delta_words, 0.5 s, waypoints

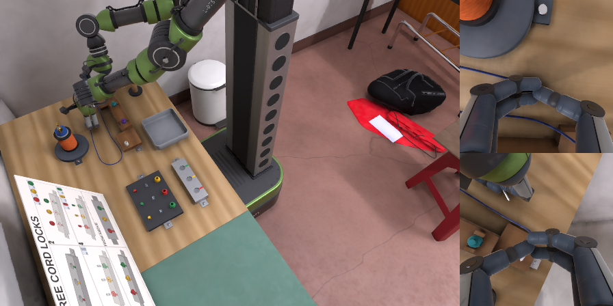R -509 942 926, -44 87 -24, -86 -33 39, 0, tips 0 -11 127, 12 -2 128, -12 -2 129. L -519 1014 813, -17 98 -5, -55 -5 83, 0, tips 0 4 129, 12 -3 130, -12 -4 131. Base. Camera 1018, 0 83 56, 100 0 0

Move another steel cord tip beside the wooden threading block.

R right 1 near 1 tipnear 1 cw 6 tipright 2t500504498i500499499m500495497 L right 0 tipleft 1 open 74t500545515i500455517m500458514 B500500500
